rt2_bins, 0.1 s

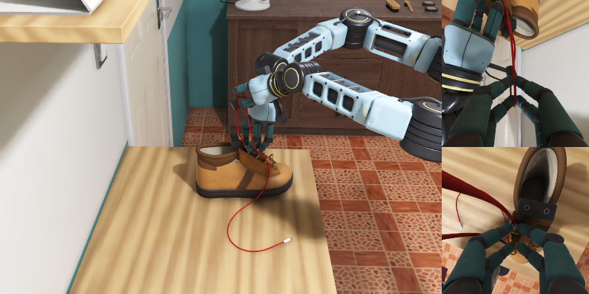R 588 -223 152, 20 15 -97, 22 -97 -10, 6, tips 19 -11 131, 19 10 130, -19 10 130, -19 -10 130. L 629 -192 318, 50 -70 -50, 81 58 0, 0, tips 19 3 132, 19 -7 133, -19 -5 132, -19 6 132. Base. Camera 789 982 875, -8 -86 -51, -100 9 0

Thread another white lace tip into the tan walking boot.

0 128 128 128 128 128 128 217 128 128 128 128 129 128 128 128 128 128 128 128 128 128 128 128 128 128 255 128 128 128 128 128 128 128 128 128 128 128 128 128 128 128
